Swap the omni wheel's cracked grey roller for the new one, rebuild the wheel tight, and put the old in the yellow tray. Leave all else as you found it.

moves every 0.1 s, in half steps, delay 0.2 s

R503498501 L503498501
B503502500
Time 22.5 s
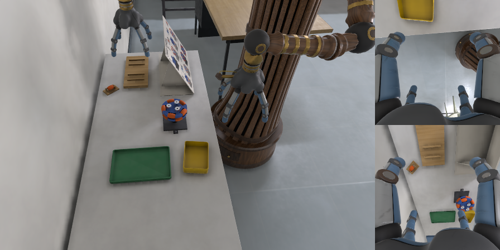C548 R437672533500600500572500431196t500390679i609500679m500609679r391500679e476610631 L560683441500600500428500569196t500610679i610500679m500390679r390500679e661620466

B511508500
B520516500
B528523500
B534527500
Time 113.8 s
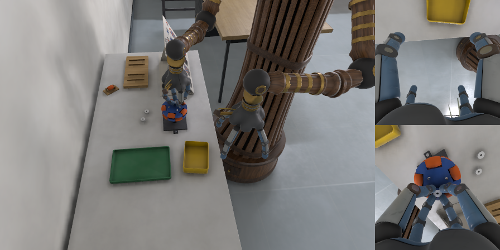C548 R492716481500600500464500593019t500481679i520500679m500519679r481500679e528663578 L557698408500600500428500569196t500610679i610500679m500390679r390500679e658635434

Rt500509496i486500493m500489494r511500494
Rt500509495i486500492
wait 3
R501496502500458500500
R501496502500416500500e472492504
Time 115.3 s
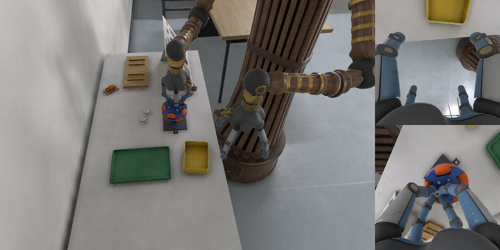C548 R492716481499600500402500478017t500482678i518501678m499518677r482500677e515658582 L557698408500600500428500569196t500610679i610500679m500390679r390500679e658635434

R501496502500394500500e439466508
R501496502499394498500
R499496503499392498500
R501496502501392497500e434454499
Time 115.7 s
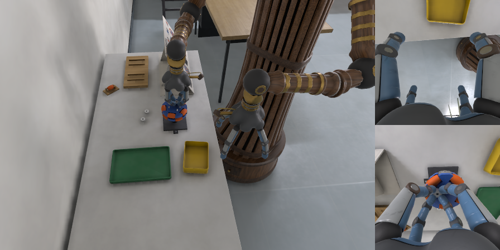C548 R492716481499600500451499413017t500482678i518501678m499518677r482500677e503652585 L557698408500600500428500569196t500610679i610500679m500390679r390500679e658635434

R501496502502394499500i481497488
R501496502500394500500
R501496502499392498500e440446494
R499496503499392498500
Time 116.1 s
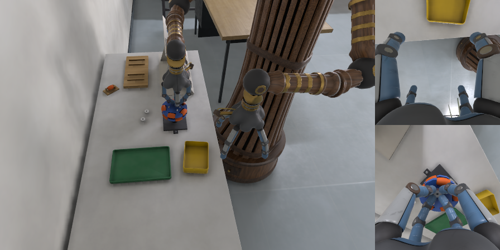C548 R492716481499600500532501405017t500482678i518501678m499518677r482500677e490642585 L557698408500600500428500569196t500610679i610500679m500390679r390500679e658635434

R499496503499392498500
R501496502499392498500
R501496502500394500500
R501496502500398500500e459444477
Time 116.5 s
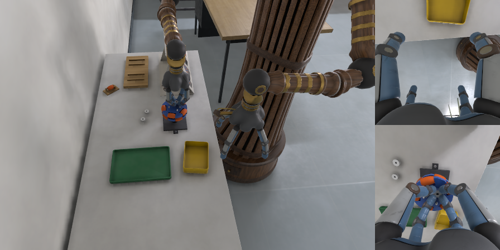C548 R492716481500600500592500461017t500482678i518500678m500518677r482500677e478630584 L557698408500600500428500569196t500610679i610500679m500390679r390500679e658635434

R501498502500398500500
R501498502500398500500
R501496502500398500500
R501496502502398499500
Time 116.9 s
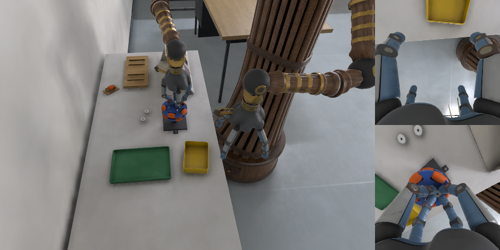C548 R492716481499600500592501539017t500482678i518500678m500518677r482500677e470618580 L557698409500600500428500569196t500610679i610500679m500390679r390500679e658635434

R499498503502406499500t500508496i488498494m502490495r511501494
R499498503499424498500t500501499i498500499m500498499r502500499
R501496502499448498500t500499500i501500500m500501500r499500500
R501498502500476500500t500499500i501500500m500501500r499500500
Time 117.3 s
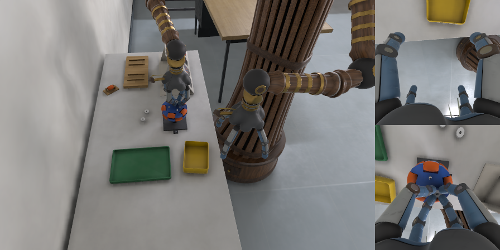C548 R492716481500600500541500591017t500482678i518500678m500518677r482500677e465609575 L557698408500600500428500569196t500610679i610500679m500390679r390500679e658635434

Rt500499499i501500499m500501499r499500499
hold
hold
R501492502498544501500r500501500e506512504
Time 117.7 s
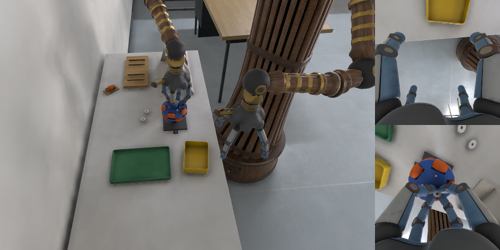C548 R492716481500600500525500597021t500479678i520501678m499520677r479499677e465608575 L557698409500600500428500569196t500610679i610500679m500390679r390500679e658636434

R501486502498586501500
R501488502500600500500
R501496502500602500500t500499501i501499501m501501501r499500501
R503500501500602500500t500498501i502499501m501502502
